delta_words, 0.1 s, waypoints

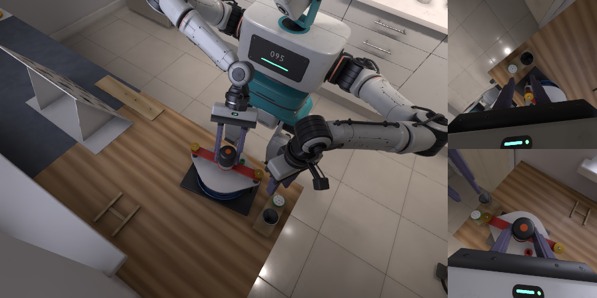R 65 671 392, -8 84 -53, -99 0 14, 51. L 210 650 294, 0 100 0, -88 0 -47, 42. Base. Camera 1647, 7 84 54, 100 -8 0

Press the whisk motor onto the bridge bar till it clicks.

R up 5 away 1 tipaway 1 close 10 L up 1 B500500500
